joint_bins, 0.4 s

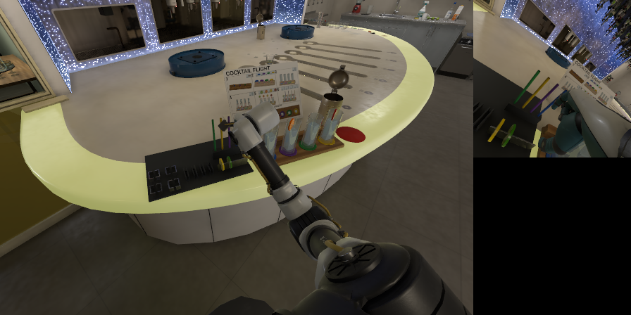R joints 24 31 108 12 -82 24, 549 -418 156, 24 -9 -97, 91 -32 26, 42, tips 15 8 125, 15 85 126, 7 44 74, -10 40 66, -21 39 59. Torso joints 405. Base. Head -35 41. Camera 64 -54 595, 60 -43 -67, -58 -81 0

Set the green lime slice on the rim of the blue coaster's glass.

114 103 124 116 148 111 112 128 128 128 128 128 128 128 128 128 128 128 128 128 128 128 128 128 128 128 128 128
